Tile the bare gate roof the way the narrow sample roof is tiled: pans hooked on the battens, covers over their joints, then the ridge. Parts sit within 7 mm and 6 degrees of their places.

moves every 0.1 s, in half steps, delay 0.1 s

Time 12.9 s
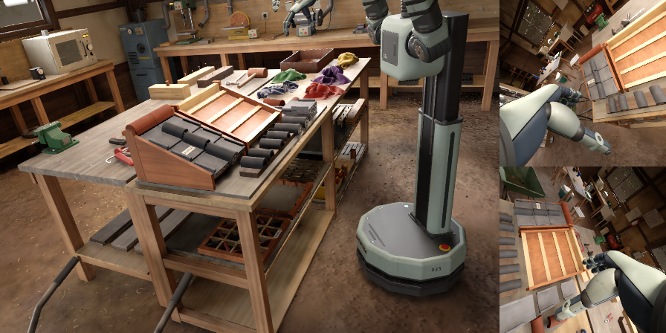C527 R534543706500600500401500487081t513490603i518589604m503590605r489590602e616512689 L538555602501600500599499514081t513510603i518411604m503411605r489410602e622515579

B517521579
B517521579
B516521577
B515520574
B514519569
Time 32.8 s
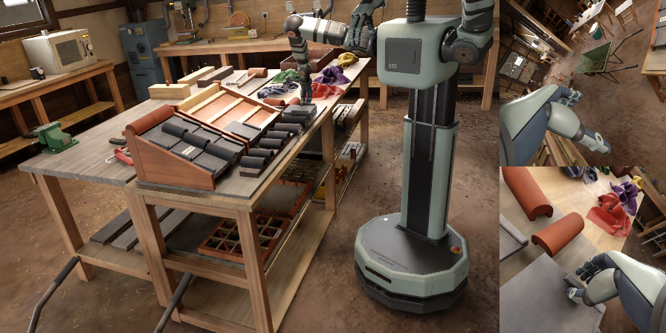C527 R550665739476596484542525587025t513520604i518558605m503558605r490558602e541559680 L570555522500600500579499562081t513510603i518411604m503411605r489410602e656515543

Rt500502500i499498500m500499500r500498500
Rt500505500i499495500m500496500r500495500
hold
Ri500495500m500496500r500495500
Rt500506500i500495500m500496500r500495500
Ri500495500m500496500r500495500
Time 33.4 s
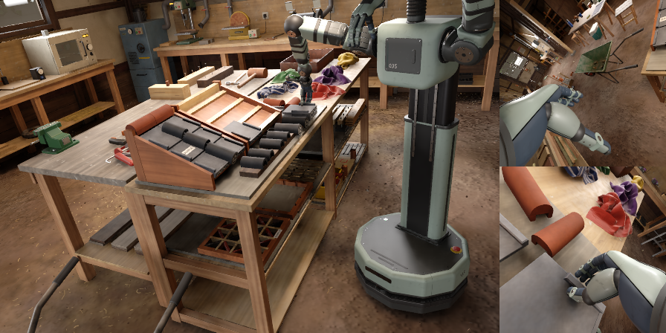C527 R550665738476596483542526587019t513521605i517552605m503553605r490552602e541559680 L570555522500600501579499562081t513510603i518411604m503411605r489410602e656515543

Rt500507500i500494500m500495500r500495500
Rt500508499i500494500m500495500r500495500
Rt500509499i500494500m500495500r500495500
Rt500510499i500497500m500495500r500495500
Rt500511499i500499499m500495500r500500499
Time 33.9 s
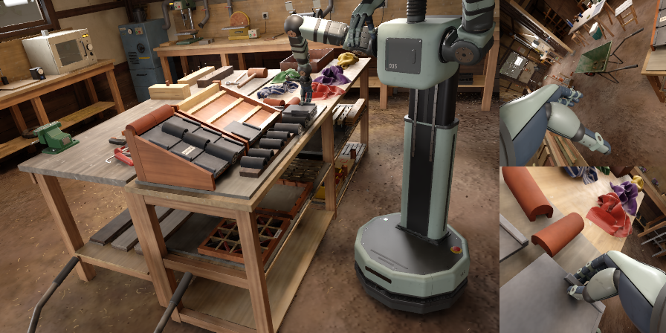C527 R550665739476596483542526587011t513523606i517546606m503547605r490546603e541559680 L570555522500600501579499562081t513510603i518411604m503411605r489410602e656515544

Rt501520494i499489496m500497498r500497499
Rt503535484i499481491m501493495r501495498
Rt506544473i498475486m501489492r501494497
Rt506543474r501493497
Rt506543474i498474486m500488494
